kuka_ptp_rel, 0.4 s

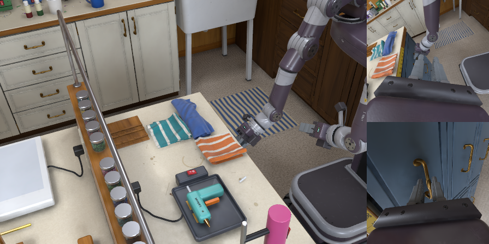R joints -14 92 47 23 19 -34 -98, 582 -99 653, 79 1 -62, -62 -2 -79, 22. L joints 20 60 21 94 -107 -64 150, 418 116 883, 9 -88 -46, -84 18 -51, 24. Torso joints 761. Base. Camera 1129 924 1780, -25 -72 -64, -93 36 -4

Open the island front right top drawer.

R: PTP_REL {A1 -0.01, A2 0.82, A3 -0.92, A4 -0.31, A5 0.43, A6 0.44, A7 -0.37}
